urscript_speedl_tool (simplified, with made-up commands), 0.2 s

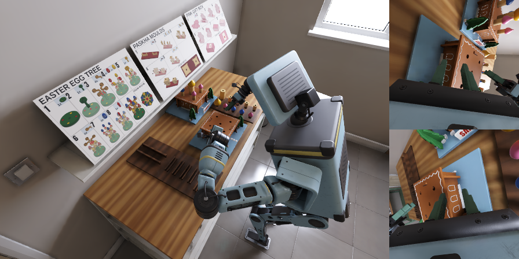R 205 892 1002, -63 75 -22, 44 57 70, 36. L 80 885 776, -14 66 74, 38 -66 65, 33. Base. Camera 1858, -1 74 68, 100 1 0

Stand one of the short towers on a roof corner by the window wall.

right: speedl(in_tool([0.103, 0.190, -0.056, -0.62, -0.46, -0.17]), a=5)
right: rq_move(172)
left: speedl(in_tool([0.077, -0.091, -0.135, 0.00, 0.00, 0.00]), a=5)
left: rq_move(179)
set_base([0.000, 0.000, 0.00])
